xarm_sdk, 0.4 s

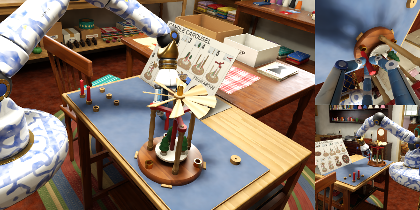R 535 -42 110, -21 -46 -86, -35 -79 50, 9, tips 0 -12 146, 12 5 146, -11 6 146. Base. Camera 82 -640 606, 48 70 -52, 85 -52 9
arm.set_servo_cartesian([535.0, -41.6, 109.6, 149.8, 0.1, -24.1])
arm.set_gripper_position(55)
arm.move_thumb(0.0, -12.4, 145.7)
arm.move_index(11.7, 5.4, 146.3)
arm.move_middle(-11.1, 6.0, 146.4)
base.move(0.0, 0.0, 0.0)

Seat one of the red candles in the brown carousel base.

arm.set_servo_cartesian([531.0, -51.3, 103.1, 149.9, -0.3, -23.8])
arm.set_gripper_position(0)
arm.move_thumb(0.0, -3.9, 141.8)
arm.move_index(-2.8, -1.6, 138.2)
arm.move_middle(3.7, -0.1, 138.4)
base.move(0.0, -0.1, 0.0)
